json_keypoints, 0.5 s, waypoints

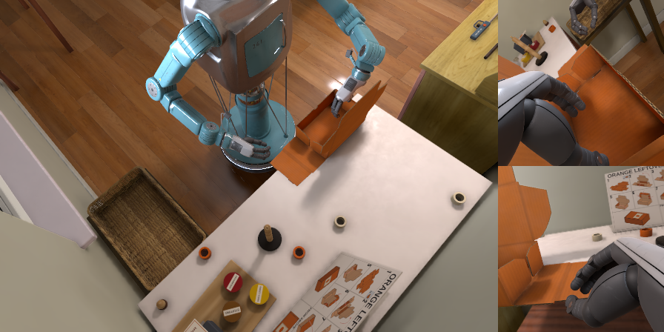R 367 -252 845, 35 76 -56, 94 -28 20, 11, tips 16 37 121, 21 60 123, 4 67 124. L 483 52 892, 3 0 -100, -3 100 0, 66, tips 15 -7 124, 21 -87 125, 4 -87 126. Base. Camera 863 -658 2021, -37 23 -90, 70 71 -11
{"right": {"points": [325.7, -342.3, 911.6, 352.5, -247.2, 841.6, 381.9, -256.0, 848.0], "thumb": [16.3, 36.9, 121.1], "index": [20.8, 59.8, 123.1], "middle": [4.3, 66.6, 123.9]}, "left": {"points": [479.1, 51.4, 1012.4, 481.7, 94.5, 892.6, 484.7, 8.9, 892.4], "thumb": [14.8, -6.5, 124.5], "index": [21.1, -87.1, 125.4], "middle": [4.3, -87.4, 125.6]}, "base": [0.0, 0.0, 0.000]}

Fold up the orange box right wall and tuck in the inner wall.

{"right": {"points": [307.4, -347.5, 854.1, 336.3, -246.8, 790.9, 379.7, -264.0, 801.4], "thumb": [14.7, 25.6, 124.2], "index": [20.8, 68.6, 124.9], "middle": [4.3, 68.3, 124.9]}, "left": {"points": [478.9, 39.6, 941.2, 481.3, 82.5, 821.3, 484.8, -3.0, 821.3], "thumb": [14.9, -6.5, 124.5], "index": [20.8, -86.8, 125.1], "middle": [4.4, -87.6, 125.7]}, "base": [0.0, 0.1, 0.000]}
